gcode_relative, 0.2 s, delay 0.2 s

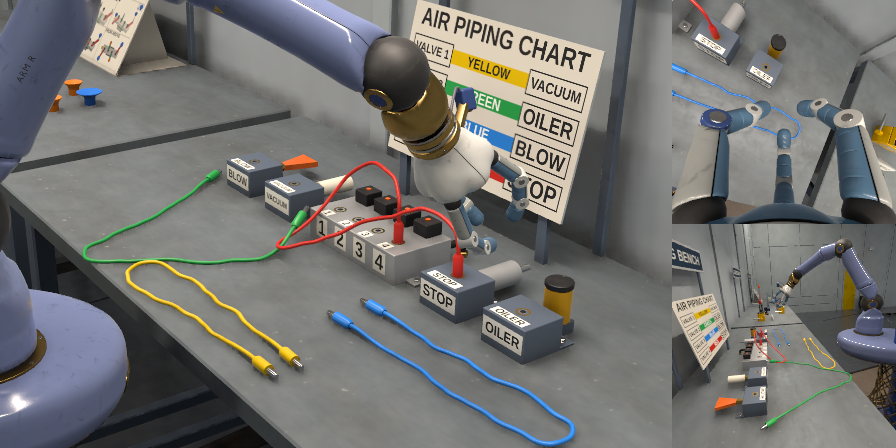R 653 -59 225, 55 27 -79, 45 -89 1, 36, tips 0 -26 146, 23 12 146, -22 13 146. Base. Camera 272 -1147 714, 17 90 -40, 98 -18 1

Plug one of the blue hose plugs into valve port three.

G91 G1 X-8.8 Y23.8 Z-2.9 A-1.8 B3.9 C-3.8 S36.0
